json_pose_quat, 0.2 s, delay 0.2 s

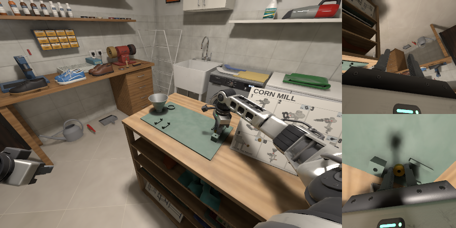R 447 -518 884, 0 0 -100, 86 -51 0, 27. L 510 178 1007, 60 -10 -79, 51 81 28, 46. Base. Head -30 34. Camera 117 -44 1351, 72 -41 -56, -50 -87 0
{"right": {"position": [0.447, -0.518, 0.884], "rotation": [0.002, 0.868, 0.497, 0.001], "gripper": 0.027}, "left": {"position": [0.510, 0.178, 1.007], "rotation": [0.318, 0.303, 0.897, 0.050], "gripper": 0.046}, "base": [0.000, 0.000, 0.000], "head": [-0.525, 0.595]}

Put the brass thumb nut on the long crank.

{"right": {"position": [0.447, -0.514, 0.923], "gripper": 0.000}}
